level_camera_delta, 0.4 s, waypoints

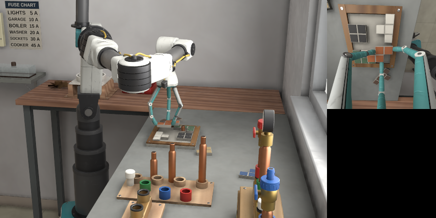R 15 590 1693, 0 100 0, -79 0 61, 54, tips 0 -27 200, 39 23 200, -24 14 200. Base. Camera 645, 0 30 95, 100 0 0

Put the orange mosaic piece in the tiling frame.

R501510498499503500486t500508498i493496499m507495498 B500499500
